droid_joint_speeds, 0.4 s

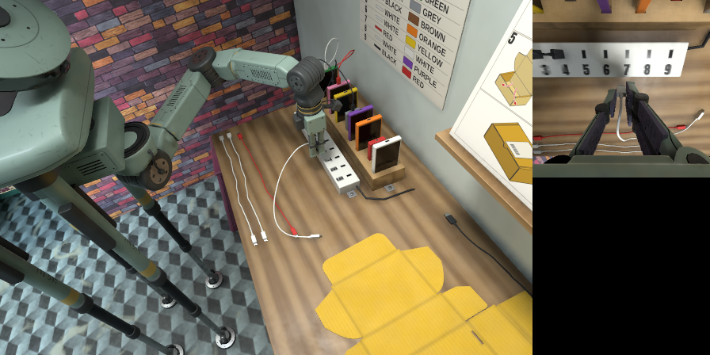R joints -50 101 79 107 76 97 -59, 693 -38 97, 0 0 -100, 0 -100 0, 14. Torso joints 596. Base. Camera 497 -696 798, 3 66 -75, 94 -28 -20

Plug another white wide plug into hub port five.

[0.04, 0.09, -0.01, -0.25, -0.09, 0.12, 1.39, 0.96, 0.000, 0.000, 0.000, 0.000]
